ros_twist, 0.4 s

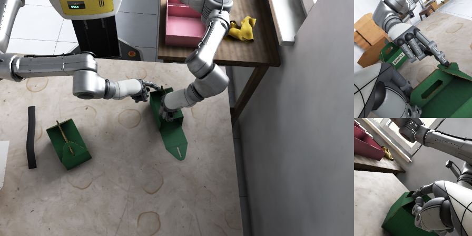R 617 155 84, 5 38 -92, -9 92 38, 0, tips 27 85 101, 31 119 131, 5 44 71, -11 41 64. L 696 243 92, -1 -4 -100, 4 100 -4, 0, tips 17 -42 133, 24 -57 135, 6 -54 135, -11 -52 131. Base. Camera 1163 76 944, -45 19 -87, 23 97 9

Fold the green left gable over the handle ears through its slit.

right_twist: {linear: {x: -0.033, y: -0.051, z: 0.039}, angular: {x: 0.00, y: 0.00, z: 0.00}}
right_gripper: {position: 0.000}
right_thumb: {thumb_x: 0.000, thumb_y: 0.000, thumb_z: 0.000}
right_index: {index_x: 0.004, index_y: -0.001, index_z: -0.001}
right_middle: {middle_x: 0.000, middle_y: 0.000, middle_z: 0.000}
right_ring: {ring_x: 0.000, ring_y: 0.000, ring_z: 0.000}
left_twist: {linear: {x: -0.016, y: 0.000, z: 0.028}, angular: {x: 0.08, y: -0.01, z: -0.07}}
left_gripper: {position: 0.001}
left_thumb: {thumb_x: 0.015, thumb_y: 0.038, thumb_z: 0.015}
left_index: {index_x: 0.002, index_y: -0.029, index_z: 0.012}
left_middle: {middle_x: 0.000, middle_y: -0.024, middle_z: 0.012}
left_ring: {ring_x: 0.000, ring_y: -0.005, ring_z: 0.000}
cmd_vel: {linear: {x: 0.000, y: 0.000}, angular: {z: 0.000}}
